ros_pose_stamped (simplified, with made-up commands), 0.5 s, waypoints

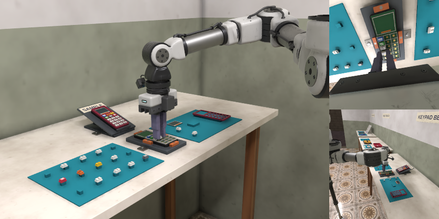R 669 51 43, -1 0 -100, 0 -100 0, 12. Base. Camera 75 740 386, 61 -74 -29, -77 -64 -1
pose: {position: {x: 0.6687, y: 0.0513, z: 0.0431}, orientation: {x: 1.000, y: -0.001, z: -0.004, w: 0.002}}
gripper: {position: 0.0123}
base: {forward: 0.0000, left: 0.0000, turn_left: 0.000}

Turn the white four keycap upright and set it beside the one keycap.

pose: {position: {x: 0.6687, y: 0.0511, z: 0.0371}, orientation: {x: 1.000, y: 0.000, z: -0.003, w: 0.002}}
gripper: {position: 0.0103}
